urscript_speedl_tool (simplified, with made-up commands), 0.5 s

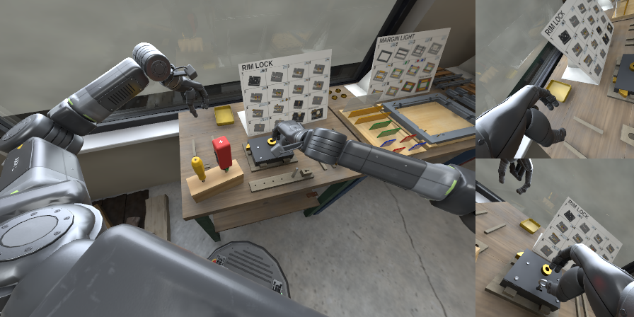R 136 440 381, -10 96 27, -21 -29 94, 24, tips 15 27 124, 23 66 125, 6 66 125, -10 41 66, -21 39 60. L -154 386 508, 8 99 -12, -40 -8 -91, 46, tips 15 -17 124, 23 -77 125, 6 -77 126, -10 -40 66, -22 -39 59. Base. Head 21 51. Camera 559, -2 81 58, 100 2 0

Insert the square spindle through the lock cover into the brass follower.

right: speedl(in_tool([0.003, 0.005, -0.014, 0.51, -0.05, -0.01]), a=5)
right: rq_move(193)
right: set_thumb([0.000, 0.000, 0.000])
right: set_index([0.000, 0.000, 0.000])
right: set_middle([0.000, 0.000, 0.000])
right: set_ring([0.000, 0.000, 0.000])
right: set_little([0.000, 0.000, 0.000])
left: speedl(in_tool([-0.001, 0.000, 0.000, 0.00, 0.00, 0.00]), a=5)
left: rq_move(134)
left: set_thumb([0.000, 0.000, 0.000])
left: set_index([0.000, 0.000, 0.000])
left: set_middle([0.000, 0.000, 0.000])
left: set_ring([0.000, 0.000, 0.000])
left: set_little([0.000, 0.000, 0.000])
set_base([0.000, 0.000, 0.000])
set_head([0.00, 0.00])
